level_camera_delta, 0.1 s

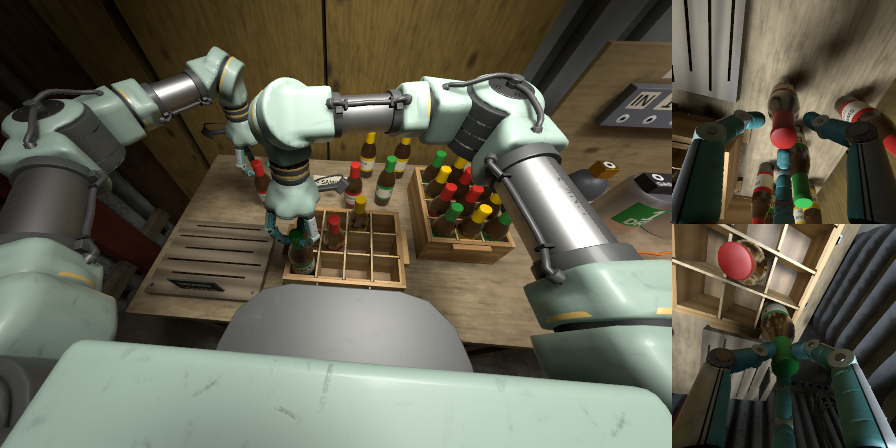R -80 396 242, -5 98 -17, -21 -17 -96, 20, tips 0 -19 145, 15 8 145, -17 9 145. L -232 443 520, 0 100 1, -65 -1 76, 50, tips 0 33 146, 28 -17 146, -29 -17 147. Base. Camera 627, 0 82 57, 100 0 0

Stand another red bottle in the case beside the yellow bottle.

R500532500500500500485t500525485i470483478m532482475 L500500500500500500501t500500500i500500500m499500500 B500500500
